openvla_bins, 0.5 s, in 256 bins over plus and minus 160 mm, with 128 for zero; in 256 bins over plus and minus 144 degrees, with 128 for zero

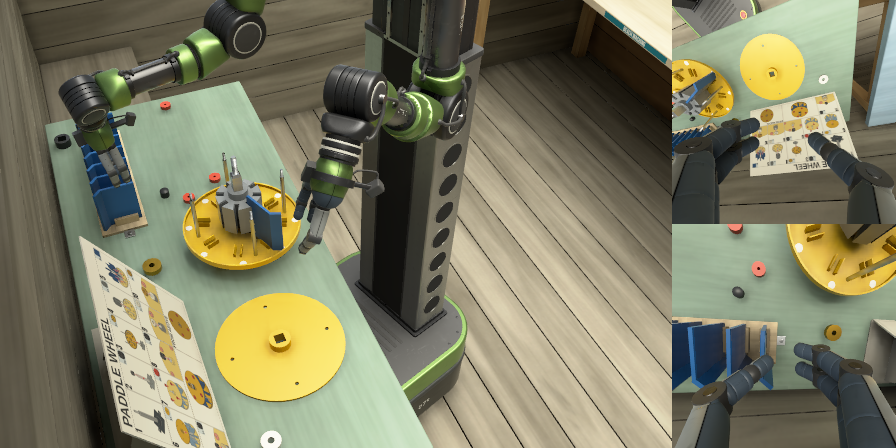R -474 -107 1599, 18 73 65, 50 50 -70, 22, tips 0 -20 146, 12 19 147, -12 19 147. L -48 8 1169, -34 66 67, 0 71 -70, 52, tips 0 35 145, 12 -34 146, -12 -34 147. Base. Camera 1230, -1 -70 -71

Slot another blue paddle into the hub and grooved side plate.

123 127 136 128 130 130 45 128 128 128 128 128 128 128 128 128 128 128 128 128 128 128 106 128 128 128 128 128 128 128 128 128 128 128 128
